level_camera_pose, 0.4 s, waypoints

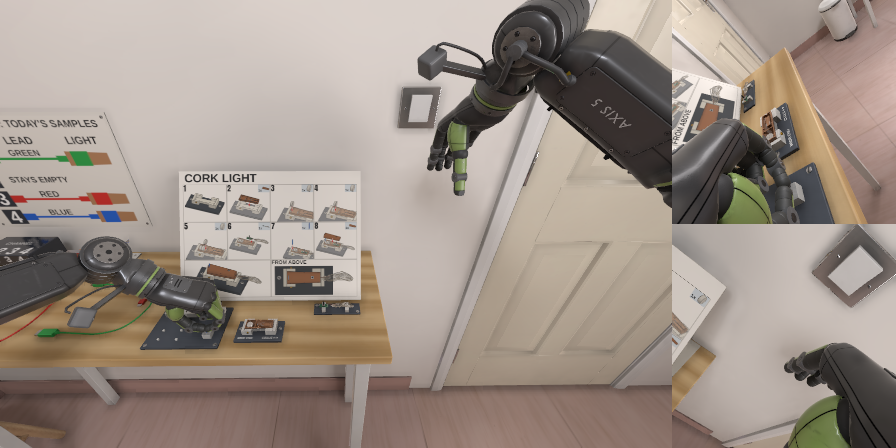R 194 166 441, 0 100 0, -2 0 100, 96, tips 15 -12 123, 21 106 124, 4 106 125, -13 107 122, -28 104 102. L -256 457 340, 14 99 1, -98 14 -10, 0, tips 17 -39 106, 20 -50 107, 6 -44 69, -10 -40 61, -21 -40 55. Base. Camera 1274, 0 52 86, 100 0 0
R548541360500600500498500600096t500500500i500500500m500500500r500500500l500500500 L436614335514599501402514490000t500500500i500500500m500500500r500500500l500500500 B500500500

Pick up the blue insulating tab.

L436613335t500497499i500504498m500500496r500500497l500499497
